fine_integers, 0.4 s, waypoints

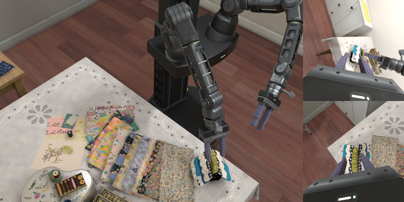R 605 -392 150, 41 -12 -91, -26 -97 1, 52. L 613 -164 189, 32 -78 -54, -36 -63 69, 42. Camera 992 -997 1295, -52 37 -77, 58 81 0
60484,-39158,14977,29816,-3961,6603,5161,61272,-16367,18889,21816,-2317,5767,4168

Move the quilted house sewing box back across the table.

60497,-39218,13625,28668,-7284,6570,4260,61288,-16361,18878,21759,-2238,5738,4168
